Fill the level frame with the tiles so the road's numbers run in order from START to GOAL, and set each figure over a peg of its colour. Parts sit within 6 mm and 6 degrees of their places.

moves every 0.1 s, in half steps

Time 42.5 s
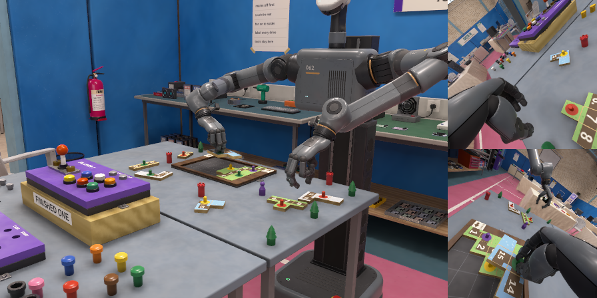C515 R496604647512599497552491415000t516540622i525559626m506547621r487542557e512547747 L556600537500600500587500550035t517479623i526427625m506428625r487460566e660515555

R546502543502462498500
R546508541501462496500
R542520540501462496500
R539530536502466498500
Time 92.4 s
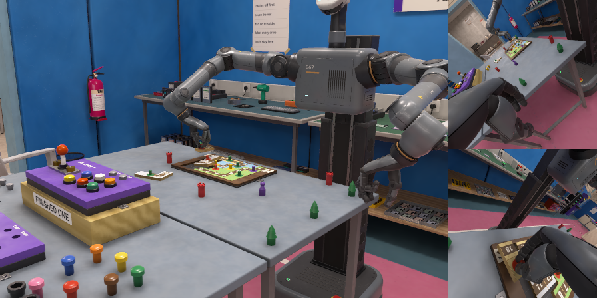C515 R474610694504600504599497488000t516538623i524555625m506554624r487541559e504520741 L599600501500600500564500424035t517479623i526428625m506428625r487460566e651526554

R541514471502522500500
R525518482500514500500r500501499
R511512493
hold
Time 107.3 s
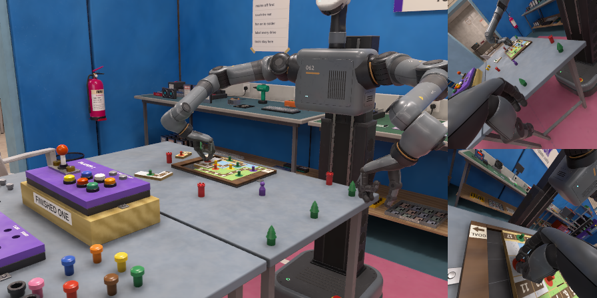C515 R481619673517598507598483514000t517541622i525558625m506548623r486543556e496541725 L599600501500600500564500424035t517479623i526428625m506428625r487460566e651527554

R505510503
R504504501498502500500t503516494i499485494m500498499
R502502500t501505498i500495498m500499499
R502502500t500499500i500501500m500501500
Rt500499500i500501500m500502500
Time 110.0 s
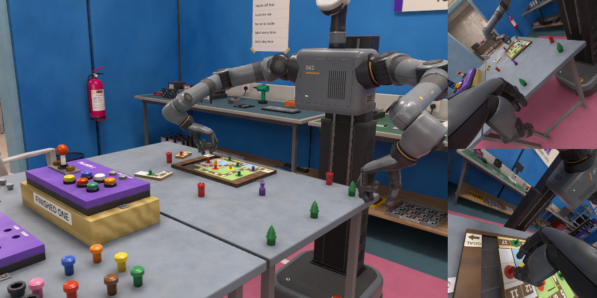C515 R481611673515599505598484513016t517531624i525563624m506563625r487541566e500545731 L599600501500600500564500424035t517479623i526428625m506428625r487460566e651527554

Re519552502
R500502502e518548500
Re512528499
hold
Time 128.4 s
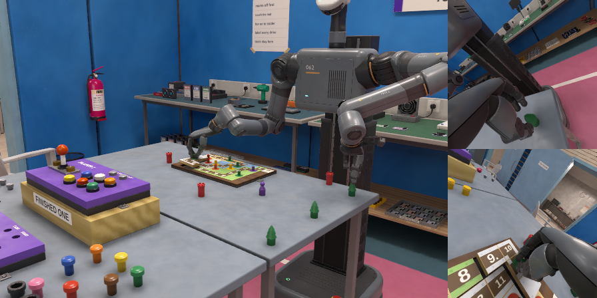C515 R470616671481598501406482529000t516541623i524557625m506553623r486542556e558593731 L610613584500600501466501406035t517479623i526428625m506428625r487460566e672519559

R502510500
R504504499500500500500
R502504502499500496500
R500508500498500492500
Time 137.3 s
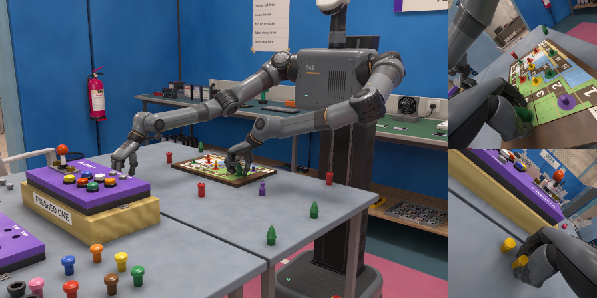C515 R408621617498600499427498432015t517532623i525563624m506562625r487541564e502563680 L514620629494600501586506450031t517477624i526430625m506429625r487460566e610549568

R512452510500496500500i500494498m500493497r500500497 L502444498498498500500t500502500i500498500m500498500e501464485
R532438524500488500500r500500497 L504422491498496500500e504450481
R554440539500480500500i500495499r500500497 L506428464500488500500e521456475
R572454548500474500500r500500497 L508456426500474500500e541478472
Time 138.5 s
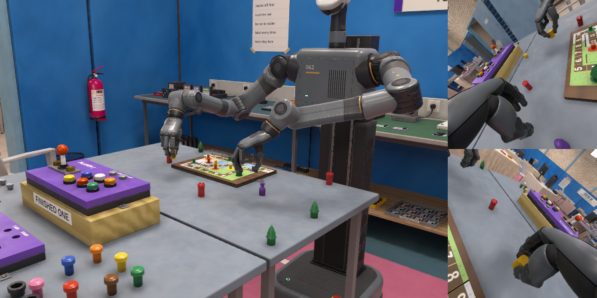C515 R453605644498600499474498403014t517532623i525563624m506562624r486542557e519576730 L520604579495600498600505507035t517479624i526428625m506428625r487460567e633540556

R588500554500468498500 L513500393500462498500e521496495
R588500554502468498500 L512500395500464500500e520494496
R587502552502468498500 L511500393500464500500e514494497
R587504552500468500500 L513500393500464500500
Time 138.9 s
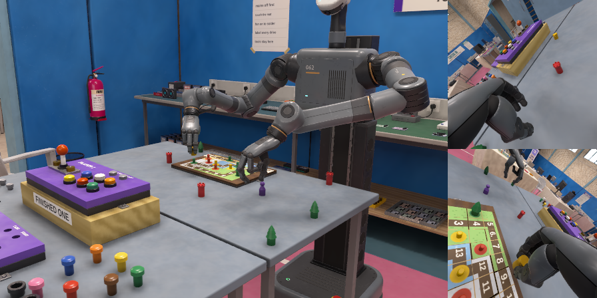C515 R470605654498600499495499400014t517532623i525563624m506562624r486542557e530575744 L523604558497600498595504531035t517479624i526428625m506428625r487460567e637539555

R585506551500468500500 L513498393500462500500
R581512550502470498500 L513500395500462500500
R564518539502476498500 L513500395500464500500
R540520524500486498500 L511500393500464500500
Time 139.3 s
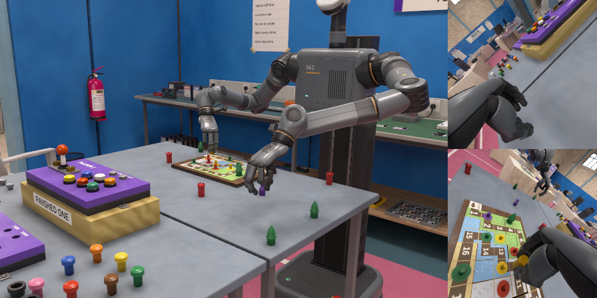C515 R489608665498600499519499402014t517532623i525563624m506562624r486542557e542573754 L526604532498600498580503560035t517479624i526428625m506428625r487460567e636540556

R521518512500492498500 L511504391500464500500e476498503
L511508393502462500500
L512516397500464500500
R500500502 L510528408500468500500
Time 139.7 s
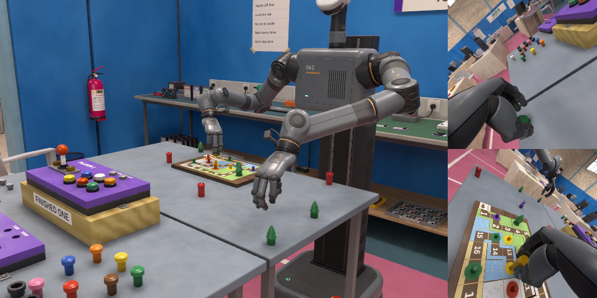C515 R492610667499600499523499403014t517532623i525563624m506562624r486542557e544573755 L529606508499600498560502580035t517479624i526428625m506428625r487460567e630541557

L509536430500476500500
R500500500 L505538460498486500500
L501530485498494500500
L499514496
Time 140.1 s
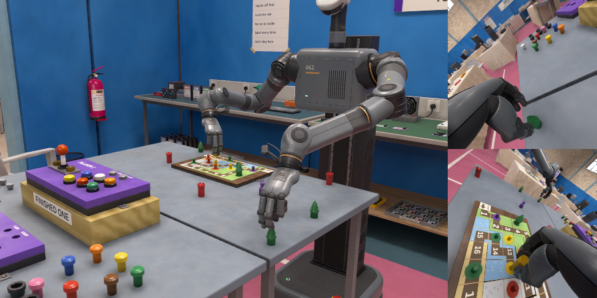C515 R492610667499600499523499403014t517532623i525563624m506562624r486542557e544573755 L530613498499600498550502587035t517479624i526428625m506428625r487460567e622545560

hold
hold
hold
R499508496498500500500
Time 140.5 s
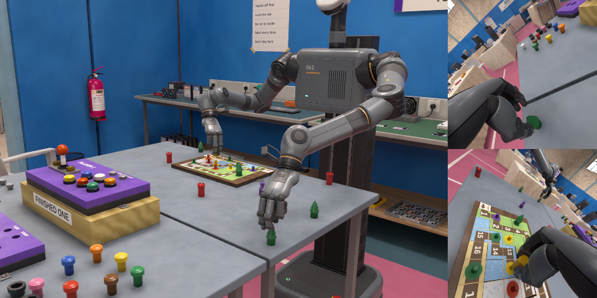C515 R492610667499600499523499403014t517532623i525563624m506562624r486542557e544573755 L530613497499600498550502587035t517479624i526428625m506428625r487460567e622545560

R501516494496500501500
R501518496496500501500
R500516498
R500516500
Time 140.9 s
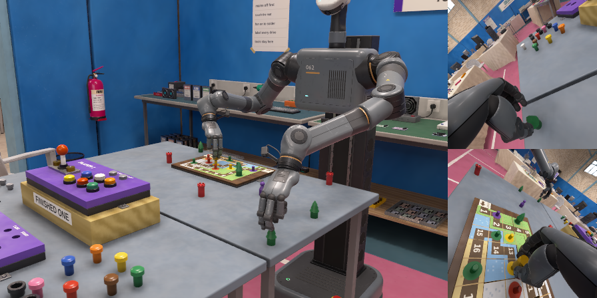C515 R492614666499600497523497403014t517532623i525563624m506562624r486542557e545574754 L530613497499600498550502586035t517479624i526428625m506428625r487460567e622545560

R500518500t500510498i500494499
R500522500
R500522500
R500514502
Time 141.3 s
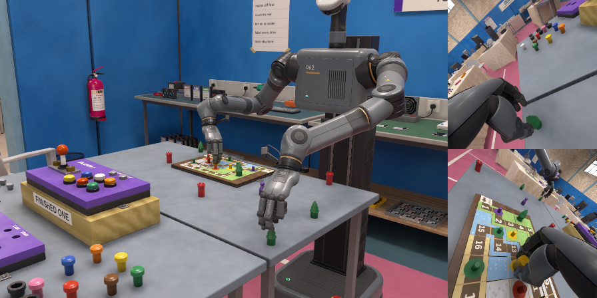C515 R492619666499600497523497403014t516532623i525563624m506562624r486542557e546575754 L530613497499600498550502586035t517479624i526428625m506428625r487460567e622545560

L500498502
hold
hold
Rt501508498i500496499m500495499
Rt500503499i500499499m500498499
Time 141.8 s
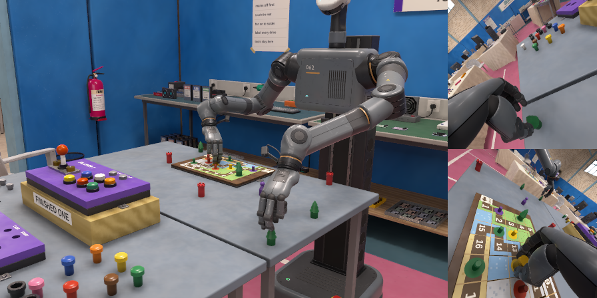C515 R492619666499600496523497403014t516532623i525563625m506562624r486542557e546575754 L530613497499600498550502586035t517479624i526428625m506428625r487460567e622545560

Rt500499500i500501500m500501500
Rt500498500i500501500
Rt500498500i500502500m500501500
Rt500498500i500502500m500502500
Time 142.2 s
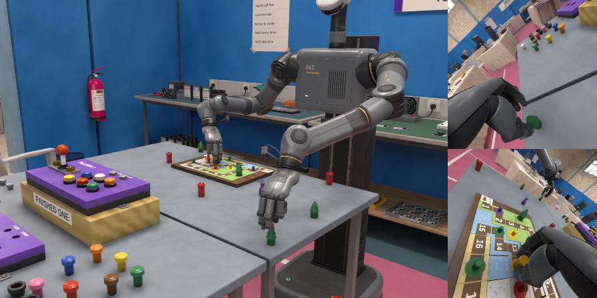C515 R492619666499600497523497403018t516530623i525565625m506564625r486542557e546575754 L530613497499600498550502586035t517479624i526428625m506428625r487460567e622545560

Rt500495500i500505500m500505499r500499502
Ri500503500m500505499r500499505
Rr500498506
Rt501498500m500501500r500499506
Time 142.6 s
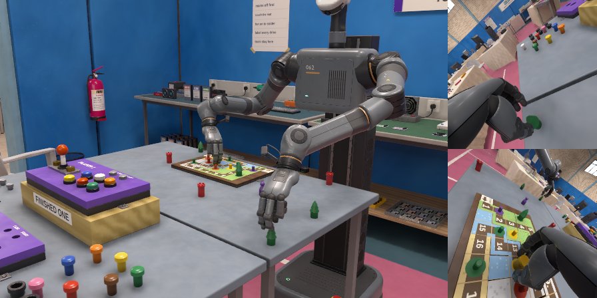C515 R492619666499600497522497403026t516526623i525568625m506569624r487541560e546575754 L530613498499600498550503586035t517479624i526428625m506428625r487460567e622545560

Rr500499505
Rm500499501r500500504
hold
hold
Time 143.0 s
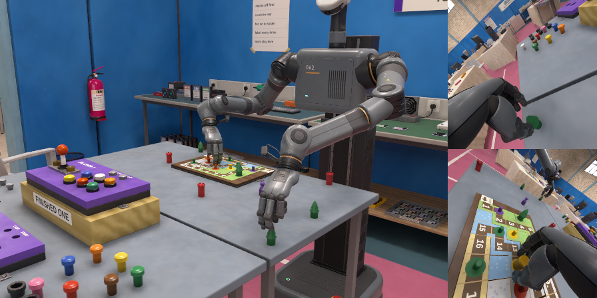C515 R492619666499600497523497403027t517525623i525568625m506569625r487540566e546575754 L530613497499600498550503586035t517479624i526428625m506428625r487460567e622545560

R500496500t500497500i500503500m500502500
R500480498
R498462492t500498500
R496450464
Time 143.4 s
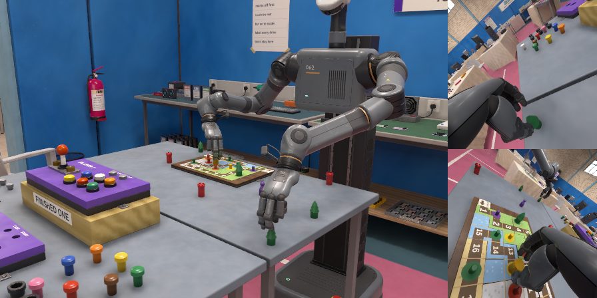C515 R492613665499600497522497403032t517522623i526571625m506571625r487540566e545574754 L530613498499600498550503586035t517479624i526428625m506428625r487460567e622545560

R491448432
R486464409
R485480397
R484490393500500500500
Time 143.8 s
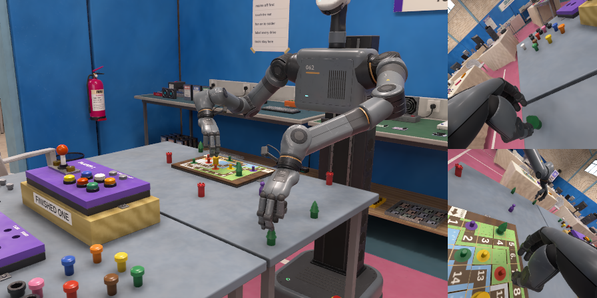C515 R489607647499600497523497403032t517522623i526571625m506571625r487540566e530576744 L530613497499600498550503586035t517479624i526428625m506428625r487460567e622545560

R486496392
R488498392500500498500
R488500390e453512406
R486500390500498500500e460510402
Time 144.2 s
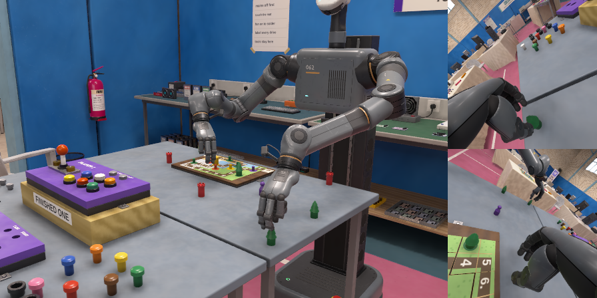C515 R486606624500600498522498403032t517522623i526571625m506571625r487540566e517578725 L530613497499600498550503586035t517479624i526428625m506428625r487460567e622545560

R488500392e466504401
R488502392500500500500e472500402
R488506392
R489512396
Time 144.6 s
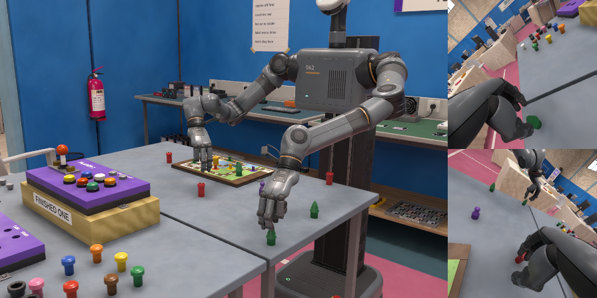C515 R482606601500600499522499403032t517522623i526571625m506571625r487540566e510577703 L530613498499600498550503586035t517479624i526428625m506428625r487460567e622545560

R491518406
R495522433
R498524464500498500500
R499518486
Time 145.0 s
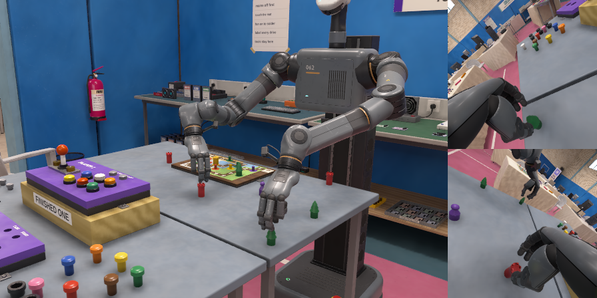C515 R480611585500600499523499403032t517522623i526571625m506571625r487540566e509575688 L530613497499600498550502587035t517479624i526428625m506428625r487460567e622545560

hold
hold
hold
R498514500
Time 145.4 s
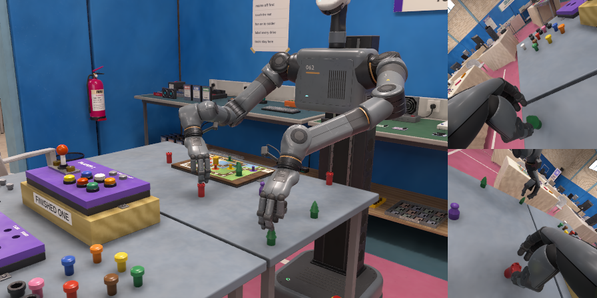C515 R480612585500600499523499403032t517522623i526571625m506571625r487540566e509575688 L530613497499600498550502586035t517479624i526428625m506428625r487460567e622545560

R497528503498502500500
R498538502
R500538502t500503500i500498500m500497500
R502530500t500505500i500495500m500495500
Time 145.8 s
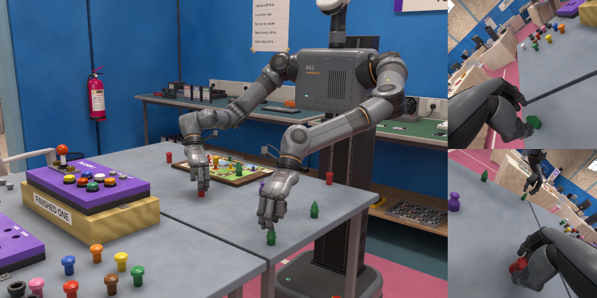C515 R480620586500600498522498402030t517524623i526570625m506570625r487540566e511577688 L530613497499600498550502586035t517479624i526428625m506428625r487460567e622545560

R502520500t500505500m500495500
Rt500504500i500495500m500494500
R500502500t500504500i500495500m500494500
Ri500495500m500494500
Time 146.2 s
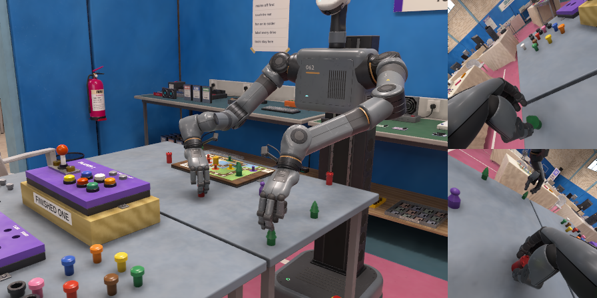C515 R480622586500600498522498402020t517528624i525565625m506564625r487540566e512578688 L530613497499600498550502586035t517479624i526428625m506428625r487460567e622545560

Rt500499500i500495500m500499500
Ri500495500
Ri500495500
R500496500t500502500i500499500m500498499
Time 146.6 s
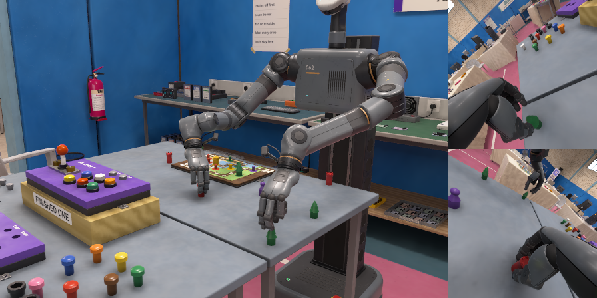C515 R480622586500600498522498402018t517526624i525559625m506563625r487540566e512578688 L530613497499600498550502586035t517479624i526428625m506428625r487460567e622545560

R500480502t500507499i500499499m500496499r500500499
R500460508t501509498r500500497
R505444530i500498499m500496499
R509438557t501508498i500497499m500495498r500500497
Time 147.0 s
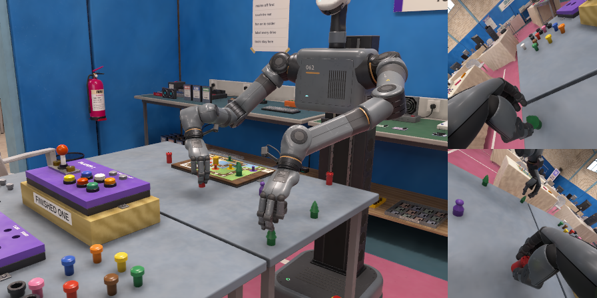C515 R481612590500600498522498403016t517529623i525560625m506562625r487540564e510577692 L530613497499600498550502586035t517479624i526428625m506428625r487460567e622545560

R512448581t500508498i500495498r500500497
R515466597t500509497m500494497r500500497
R517484603t500511497i500495498m500493497r500500497
R517494605502500500500t501512497i500495499r500500497
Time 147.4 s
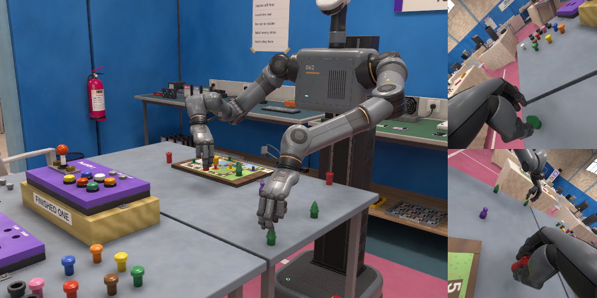C515 R485606611500600498522498403015t517529623i525559624m506561625r487540560e512578710 L530613498499600498550502586035t517479624i526428625m506428625r487460567e622545560

R517498605
R518500607r500501498
R518504607r500501498e549496590
R519506604
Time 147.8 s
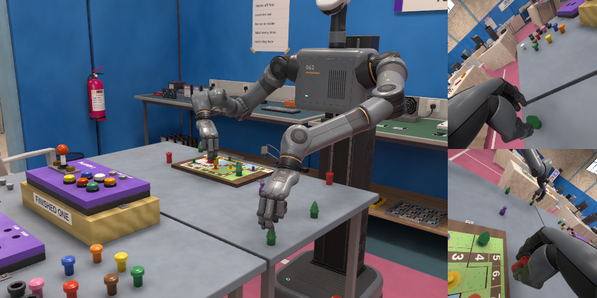C515 R489606633500600498523498403015t517529623i525559624m506561625r487541557e520577731 L530613497499600498550502586035t517479624i526428625m506428625r487460567e622545560

R518510600
R516514593502502500500r500501499
R511520567
R507520539
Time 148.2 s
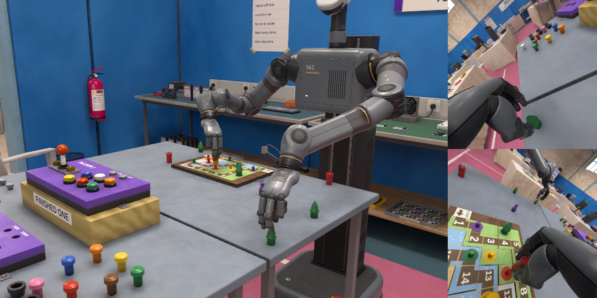C515 R492608649500600498522498402015t517529623i525559624m506561625r487542556e532575746 L530613498499600498550503586035t517479624i526428625m506428625r487460567e622545560

R502514516
hold
hold
hold
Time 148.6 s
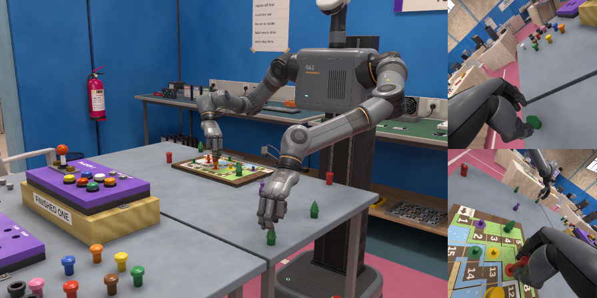C515 R492610651500600499522499402015t517529623i525559624m506561625r486542556e534575747 L530613497499600498550502586035t517479624i526428625m506428625r487460567e622545560

R501506496
R502514491
R503514493
R502512498
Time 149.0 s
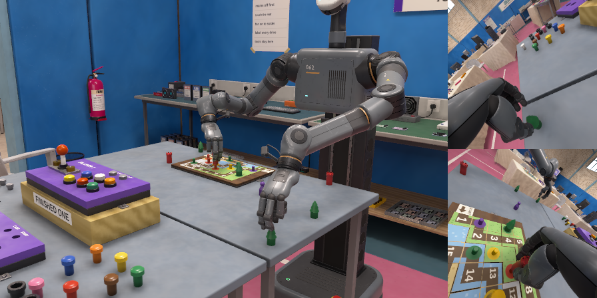C515 R492612650500600499522499402015t517529623i525559624m506561625r486542556e533575746 L530613497499600498550502586035t517479624i526428625m506428625r487460567e622545560

R502516500
R500520502
R500520500
R500520500
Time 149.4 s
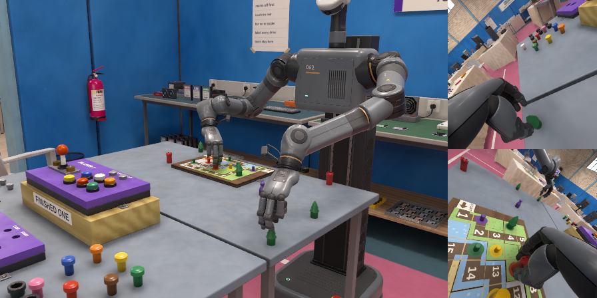C515 R492616650500600499522499402015t517529623i525559624m506561625r486542556e534576746 L530613497499600498550503586035t517479624i526428625m506428625r487460567e622545560

R500512500
hold
hold
R500502500t501509498i500496499m500495498 L502516502
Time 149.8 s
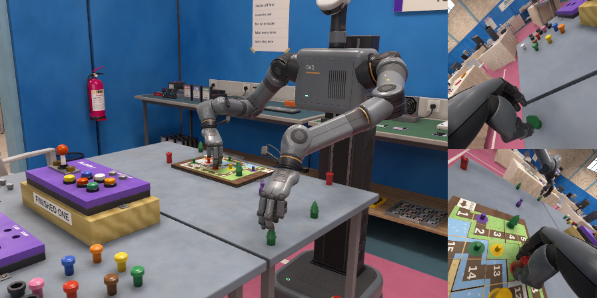C515 R492618650500600499522499402015t517529623i525559624m506561624r486542556e535576746 L530613497499600498550503586035t517479624i526428625m506428625r487460567e622545560

Rt500503499i500499499m500498499 L502532502
Rt500499500i500501500m500501500 L502542502
Rt500499500i500502500m500501500 L502544500t500495500i500503500m500503500
Rt500498500i500502500m500502500 L502536500t500493500i499506500m500506500
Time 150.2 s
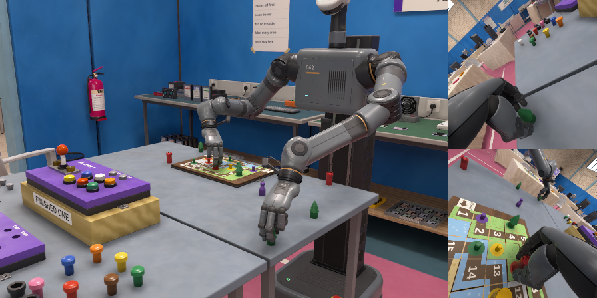C515 R493618650500600499522499402018t517527623i525561624m506563625r486542556e535576746 L531622498499600498550502586031t517477624i526429625m506429625r487460567e621549562

Rt500498500i500503500m500503500 L498522500
Rt500495500i501506500m500507500r500499502 L500510500t500495500i499506500m500506500
Rt500497500i501507500m500506500r500499505 Lt500495500i499506500m500506500
Rt500499500r500500506 Lt500495500i499506500m500506500
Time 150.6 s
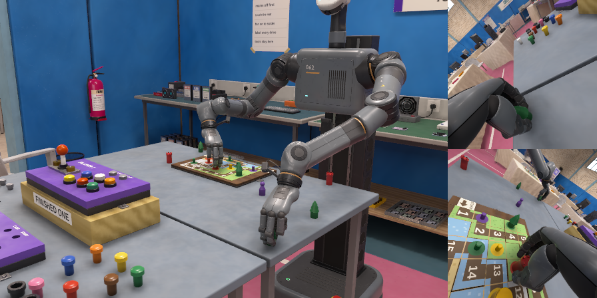C515 R492618650500600499522499402028t517524623i525567624m506569625r487541560e535576746 L531624498499600498550503586018t516471624i525436625m506437625r487460567e619551564

Rm500501500r500499506 Lt500499500i500502500m500506500
Rr500499505 Lm500506499
Rr500499504 Lt501496499i500504499m500502499
R500496500 L500496500t501490497i500506498m500502498r500500499
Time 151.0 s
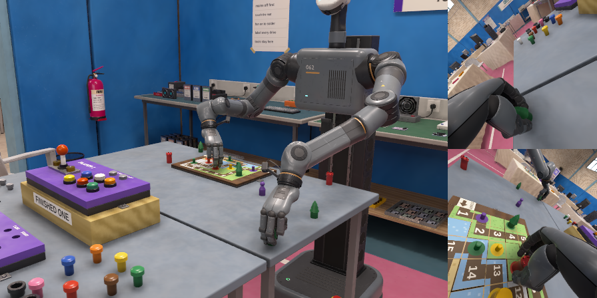C515 R492618650500600499522499402029t517524623i526569624m506570625r487540566e535576746 L531624498499600498550502586016t517471624i525437625m506440625r487460567e619551564

R500480500 L500480502t501486496i499507498m500503498r500500497e506486489
R498460502t500498500i500502500m500502500 L499458504m500504498e516474482
R492444508500502500500 L499432515500504500500r500500497e532464477
R476438520498506500500 L497416531500508500500i499507498m500505498r500500497e541456474
